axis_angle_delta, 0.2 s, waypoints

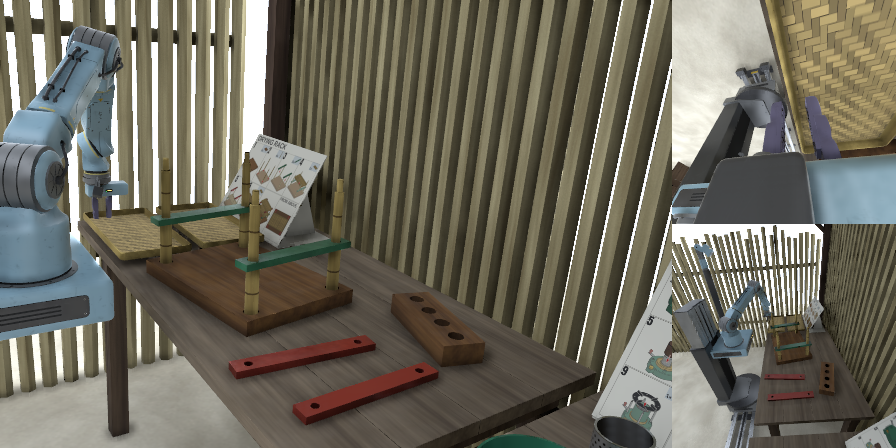R 308 506 823, 0 0 -100, 100 0 0, 22. Base. Camera -94 -1151 1308, 56 78 -28, 82 -57 8

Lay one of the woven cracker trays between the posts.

position: 0.0 -0.1 -1.7
